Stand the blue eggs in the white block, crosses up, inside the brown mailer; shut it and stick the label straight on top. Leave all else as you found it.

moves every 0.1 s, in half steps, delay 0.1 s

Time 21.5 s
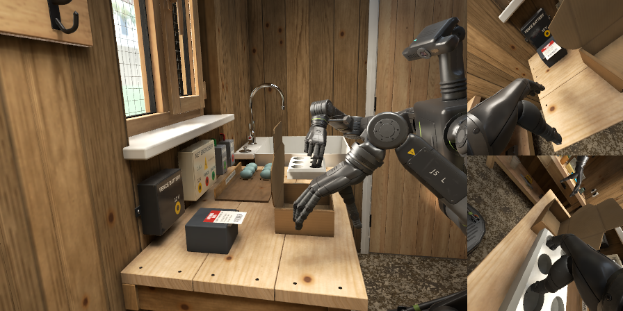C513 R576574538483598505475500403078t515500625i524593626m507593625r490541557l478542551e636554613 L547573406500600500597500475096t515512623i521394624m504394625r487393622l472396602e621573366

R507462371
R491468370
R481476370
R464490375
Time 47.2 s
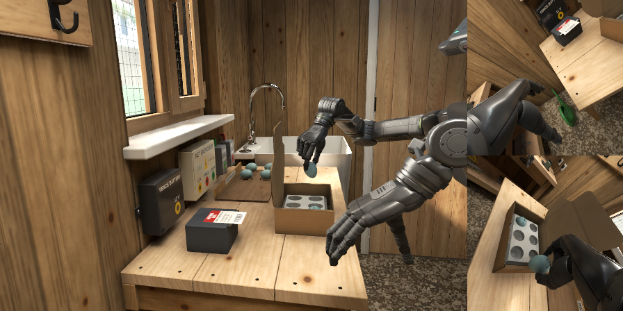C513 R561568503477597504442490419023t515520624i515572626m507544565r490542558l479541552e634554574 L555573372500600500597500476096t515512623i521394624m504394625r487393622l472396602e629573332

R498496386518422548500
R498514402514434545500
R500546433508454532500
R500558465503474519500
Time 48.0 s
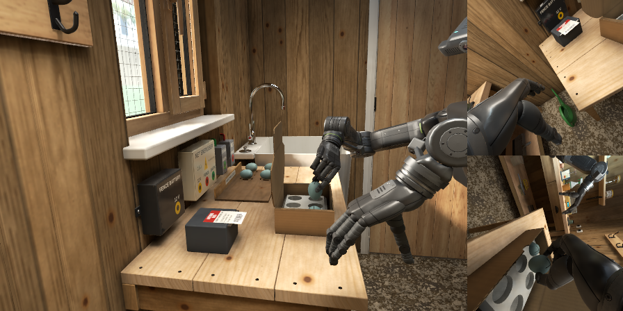C513 R559577477443582492502492400023t515520624i515572626m507545565r490542558l479541552e626564563 L555573372500600500597500476096t515512623i521394624m504394625r487393622l472396602e629573332

hold
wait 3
R504498503
hold
Rt499507499
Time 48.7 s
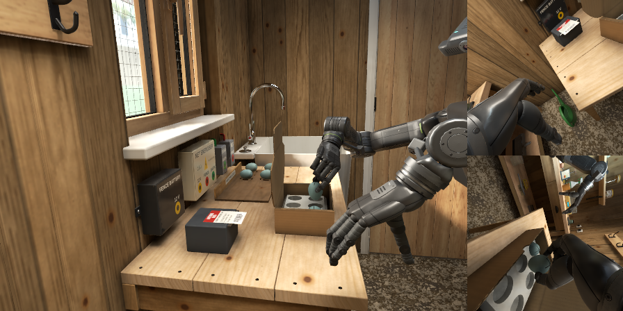C513 R559577477443582492501491400023t516520624i515572626m507545565r490542558l479541552e626564563 L555573372500600500597500476096t515512623i521394624m504394625r487393622l472396602e629573332

hold
hold
R504528503
R504556503
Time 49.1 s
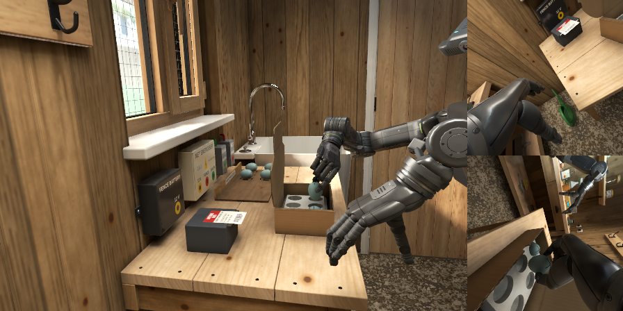C513 R559577477443582492501491400023t515520624i515572626m507545565r490542558l479541552e626564563 L555573372500600500597500476096t515512623i521394624m504394625r487393622l472396602e629573332

R504556503
R502536502
R502518502
hold
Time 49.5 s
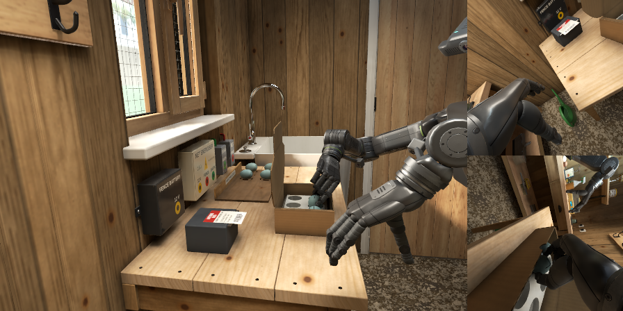C513 R559588477443582492502491400023t515520624i515572626m507545565r490542558l479541552e629570564 L555573372500600500597500476096t515512623i521394624m504394625r487393622l472396602e629573332

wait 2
R502498500t500504499i500496499
R502500500t499500500i500499500
Rt500499500i500501500
R504494503t500498500i500502500
R502456509499508494500t501498500i500502500
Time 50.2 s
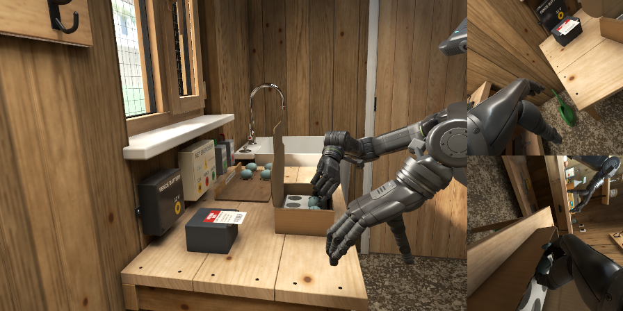C513 R559588477443582492501492400024t514519624i515573626m507545565r490542558l479541552e630570564 L555573372500600500597500476096t515512623i521394624m504394625r487393622l472396602e629573332

R500418520497522485500t500496500i500505500m500500502r500500501l500500501
R501426539493546472500t500496500i500505500m500499505r500500502l500499504
R504462558491568460500m500500506r500497504l500499503e496460513
R504482570488582457500m500500506r500497504l500500503
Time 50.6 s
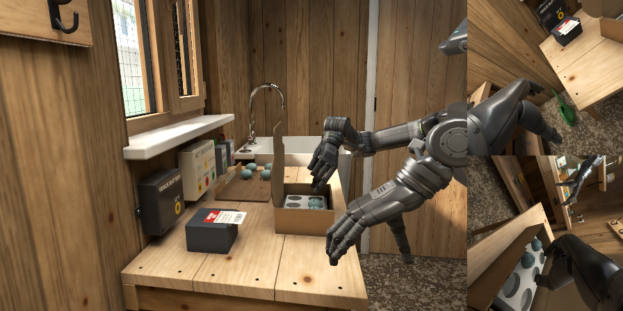C513 R559577482452588499483490402030t514516624i515578626m507544567r490542559l478541554e627563564 L555573372500600500597500476096t515512623i521394624m504394625r487393622l472396602e629573332

R501486571482586462500m500500504r500498503l500500502
R500490577481590468500m500499503r500500502
R501494582480592474500r500500502l500500502
R500498587479592480500m500500501
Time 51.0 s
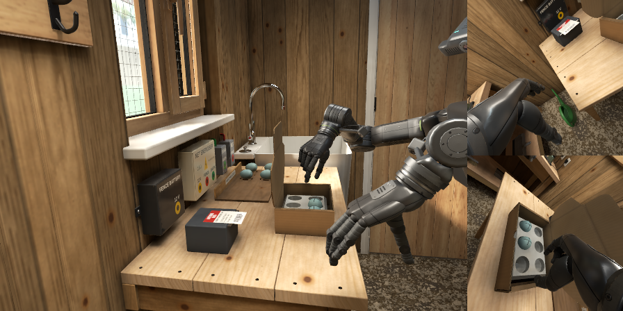C513 R560575497482598509427493432032t515514624i515579626m507544573r490539563l478540557e629559568 L555573372500600500597500476096t515512623i521394624m504394625r487393622l472396602e629573332

R499502595478592486500r500500502
R495508603477592492500t500501500r500501502l501499501
R495512607478592500500l501499501e538506527
R490514610477592506500e538508525
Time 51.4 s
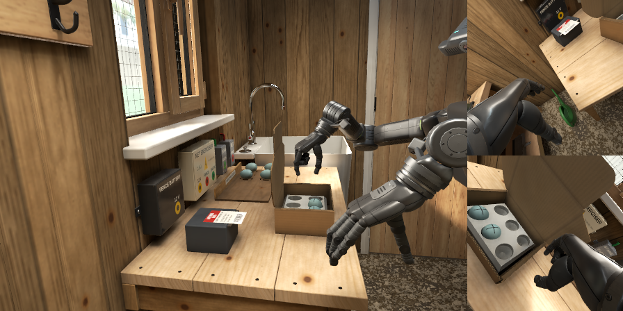C513 R560575517497600499400497494032t515514624i515579626m506543574r490539565l478540559e635559573 L555573372500600500597500476096t515512623i521394624m504394625r487393622l472396602e629573332

R486514609477590512500
R481514606478590518500
R479514604479590525500
R476512599480588531500
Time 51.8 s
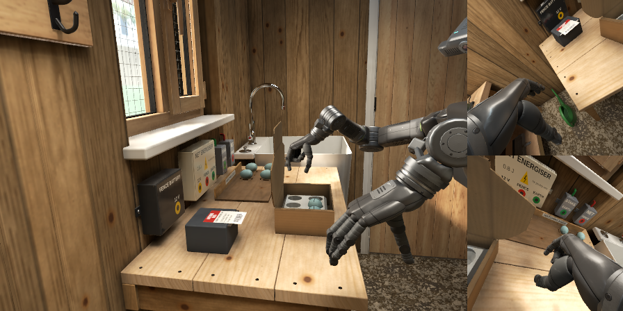C513 R556579540484598487419495558031t515515624i515579626m506543574r490540566l479539560e642562577 L555573372500600500597500476096t515512623i521394624m504394625r487393622l472396602e629573332

R472512597481584537500e507524493
R469512594484584544500
R467512592485582548500
R466514587486576554500
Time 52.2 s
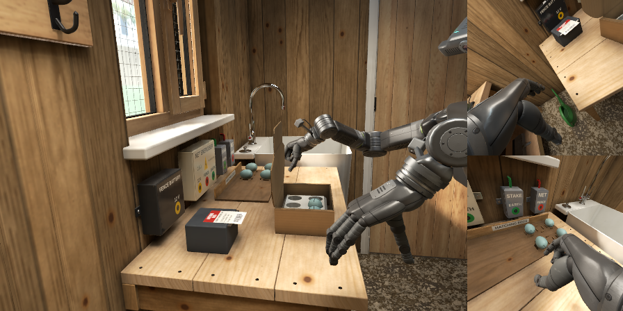C513 R549581561452588493472492596031t515515624i515579626m506543574r490540566l479539560e644568576 L555573372500600500597500476096t515512623i521394624m504394625r487393622l472396602e629573332

R466514583490572555500e481534470
R478510553495548540500
R488502522498522520500
R497498506
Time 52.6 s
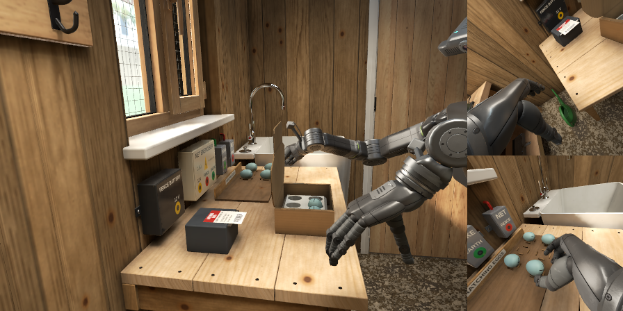C513 R541583578427567517521499598031t515515624i515579626m506543574r490540566l479539560e641575571 L555573372500600500597500476096t515512623i521394624m504394625r487393622l472396602e629573332

R500498502500502502500
R502498500
hold
R500502500
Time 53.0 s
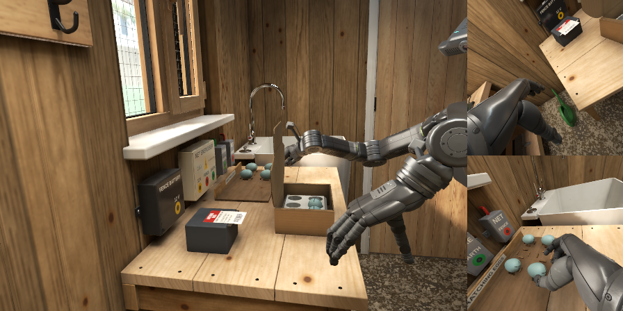C513 R540583579426564519525500597031t515515624i515579626m506543574r490540566l479539560e641575570 L555573372500600500597500476096t515512623i521394624m504394625r487393622l472396602e629573332

R489526504
R476552508500500498500
R476554508
R483540505
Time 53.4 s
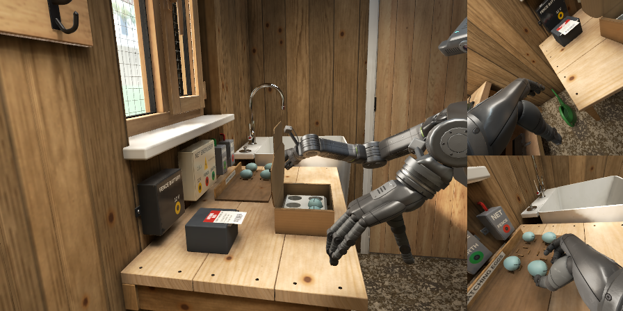C513 R538589580426565519525500597031t515515624i515579626m506543574r490540566l479539560e640577568 L555573372500600500597500476096t515512623i521394624m504394625r487393622l472396602e629573332

R491518502
hold
hold
hold
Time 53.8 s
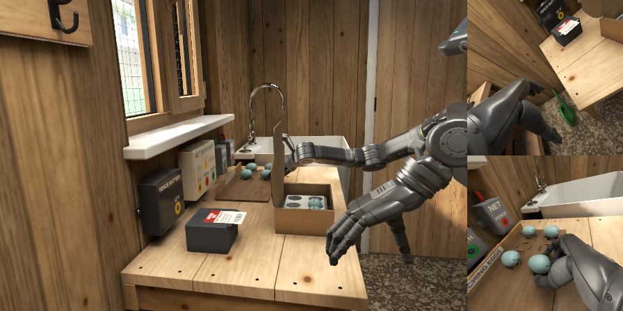C513 R535594581426565519525500597031t515515624i515579626m506543574r490540566l479539560e639579566 L555573372500600500597500476096t515512623i521394624m504394625r487393622l472396602e629573332

Rt500503500i500496500
Rt500505500i500494500
Ri500494500
Rt500504500i500493500
Rt501500500i500498500
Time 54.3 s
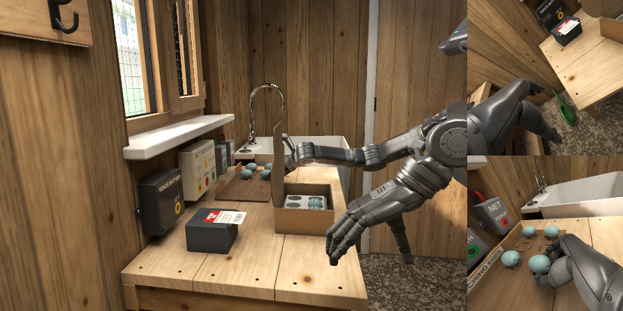C513 R535594581426565519525500597025t515519624i515574626m507543574r490540566l479539560e639579566 L555573372500600500597500476096t515512623i521394624m504394625r487393622l472396602e629573332

Rt500504500i500495499m500500499r500500499
R504494499t501508499i501492498m500500497r500500497l500500497
R518470493499496496500
R530446483500490490500t500510498i501492498m500500497r500500497e512476525
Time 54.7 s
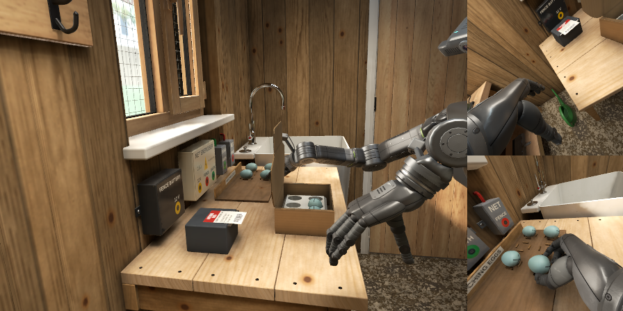C513 R535594580426565519525500597024t515519625i515572626m507544573r490540565l479539559e639579566 L555573372500600500597500476096t515512623i521394624m504394625r487393622l472396602e629573332

R538440456503468472500i501492499m500500497r500500497l501501498e514464533
R540452428509444453500t500508499m500500497r500500497l501501498e512458533
R538458413512428445500m500500497r500500497l500501498e507456528
R535464409512424447500e500456520
